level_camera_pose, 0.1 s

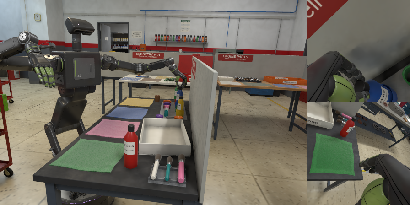R -499 177 966, 0 100 0, 78 0 -62, 96, tips 15 -12 123, 21 106 124, 4 106 125, -13 107 122, -28 104 102. L 231 300 1645, 1 100 -1, -99 1 15, 18, tips 16 -24 125, 20 -57 127, 4 -56 125, -13 -48 121, -28 -51 109. Base. Camera 481, 1 25 97, 100 -4 0
R375544491500600500578500438096t500500500i500500500m500500500r500500500l500500500 L558575661501600499401501515018t500500500i500500500m500500500r500500500l500500500 B500500500

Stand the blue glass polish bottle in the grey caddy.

L557576661501600499401501515002t500475493i500519493m501508496
